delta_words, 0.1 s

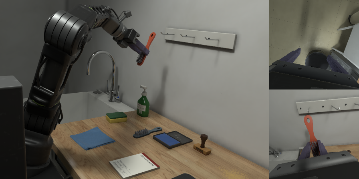R 49 124 1100, 68 53 50, 65 -13 -75, 30. L -891 334 893, 0 100 0, 81 0 59, 110. Camera 492, 2 27 96, 100 -8 0

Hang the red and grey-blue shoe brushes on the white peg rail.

R right 4 up 34 away 8 tipaway 8 cw 3 tipright 3 close 29 L right 0 tipaway 0
